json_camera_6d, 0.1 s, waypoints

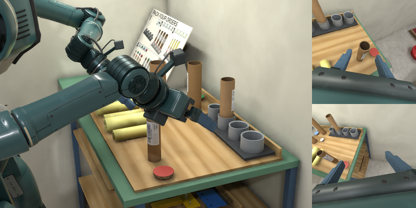R 68 28 952, 57 37 74, 70 25 -66, 110. L -56 -11 1250, 74 68 1, -33 37 -87, 64. Base. Camera 656, -3 -92 -38
{"right": {"position": [0.068, 0.028, 0.952], "rotation": [0.429, -0.896, 0.115, 0.704, 0.252, -0.665], "gripper": 0.110}, "left": {"position": [-0.056, -0.011, 1.250], "rotation": [0.591, -0.641, -0.490, -0.326, 0.365, -0.872], "gripper": 0.064}, "base": [0.000, 0.000, 0.000]}

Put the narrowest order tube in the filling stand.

{"right": {"position": [0.067, 0.028, 0.952], "rotation": [0.423, -0.899, 0.113, 0.707, 0.250, -0.662], "gripper": 0.110}, "left": {"position": [-0.025, 0.019, 1.250], "rotation": [0.592, -0.640, -0.490, -0.326, 0.365, -0.872], "gripper": 0.064}, "base": [0.001, -0.001, -0.001]}
